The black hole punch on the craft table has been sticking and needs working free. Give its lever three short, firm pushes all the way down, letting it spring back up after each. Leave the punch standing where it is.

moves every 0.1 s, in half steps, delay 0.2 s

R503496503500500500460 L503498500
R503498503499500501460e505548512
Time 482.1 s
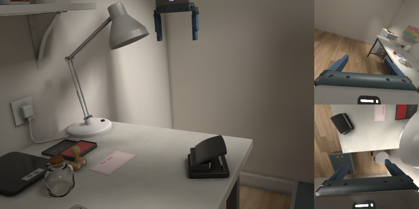C518 R512525488500600500412500547110e528443573 L654544333433529432426470560110e733544449

R506504495497502503460e516630518
R511514479496506504500
R514524465493508507500
R521536446491512508460
R526550425488514511460 L503498500
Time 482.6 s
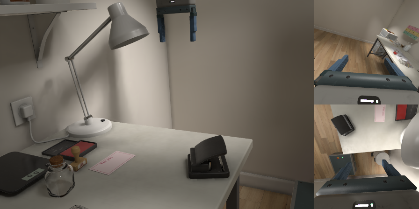C518 R513527485499600498413500549071e531466575 L654544333433529432426470560110e733544449

R534562404487514512460
R536570394485516513468
R539576391485516513500
R539580391485516513500
R538582393484516512500
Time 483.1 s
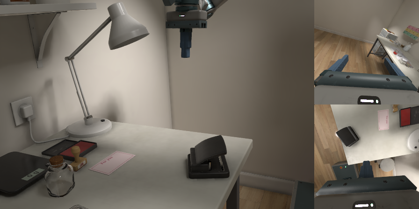C518 R518539467490599489418498557000e546509558 L654544333433529432426470560110e733544449

R538584393484516512500
R537586396484516512500
R535588398482516513500
R533592402484514509500
R533596408488510508500
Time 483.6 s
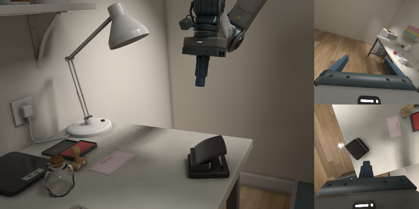C518 R525557446481596481425499566000e568533536 L654544333433529432426470560110e733544449

R531594418
R524586435
R516566455
R510538478
hold
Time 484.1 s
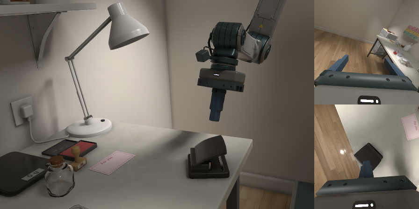C518 R530575430477595477428500570000e585541521 L654544333433529432426470560110e733544449

hold
R501498501
hold
hold
hold
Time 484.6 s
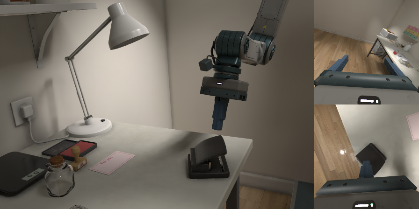C518 R531578429477594477428500570000e586541520 L654544333433529432426470560110e733544449

hold
R500494503
hold
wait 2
R500522500
R499548501
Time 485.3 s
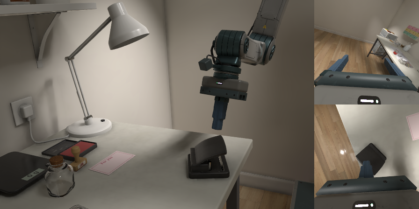C518 R531577429477594477428500570000e586541520 L654544333433529432426470560110e733544449

R503566500501500499500
R506566500
R511564501
R511560501
R507550502
